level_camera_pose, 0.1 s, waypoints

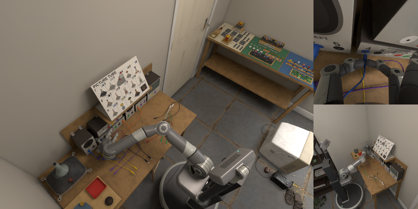R -336 1414 629, -37 74 57, 62 -26 74, 4, tips 0 -16 158, 30 125 157, 0 11 162, -30 126 155. Camera 1460, 6 81 59, 100 -7 0
R416854407463574557562474574004t500500500i500500500m500500500r500500500

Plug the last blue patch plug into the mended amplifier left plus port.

R415854409463574557563474574000t500522484i500501499m500464469
